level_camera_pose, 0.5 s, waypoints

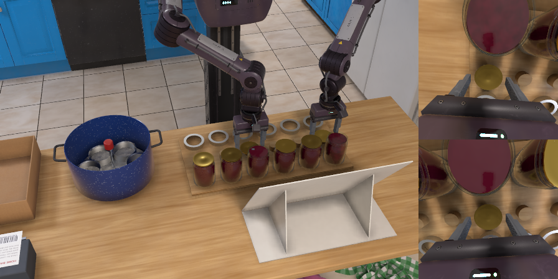R 111 1065 1196, 0 100 0, -98 0 -21, 79. L 379 1064 1253, 0 100 0, -98 0 -21, 79. Base. Camera 1115, -2 66 75, 100 3 0
R528766549500600500402500479079 L595766563500600500402500479079 B500500500

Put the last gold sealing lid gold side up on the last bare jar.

R528768549500600499402500480079 L595768563500600500402500479079
